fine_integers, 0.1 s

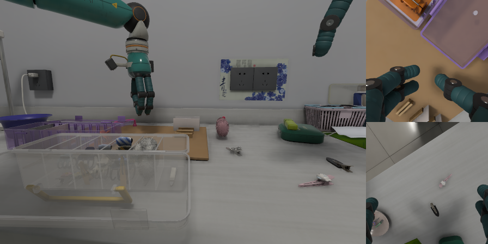R 438 -32 942, 0 0 -100, 0 100 0, 126, tips 0 -75 146, 12 74 147, -12 74 147. L 503 428 835, 0 -3 -100, 39 92 -2, 20, tips 0 19 145, 12 -17 146, -12 -18 146. Base. Head 34 10. Camera 163 53 884, 81 56 -17, 56 -83 0
43841,-3250,94230,23,31411,-15,12610,0,-7490,14558,1151,7365,14673,-1151,7365,14673,50284,42761,83506,6232,30715,-397,1957,0,1892,14514,1152,-1735,14617,-1151,-1813,14627,0,0,0,5995,1735

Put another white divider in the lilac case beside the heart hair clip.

43838,-3263,94230,24,31416,2,12610,0,-7487,14560,1152,7360,14675,-1151,7360,14675,55382,39863,83516,10563,29441,-265,1974,0,1947,14513,1151,-1747,14613,-1151,-1749,14618,0,-3,0,5990,1737
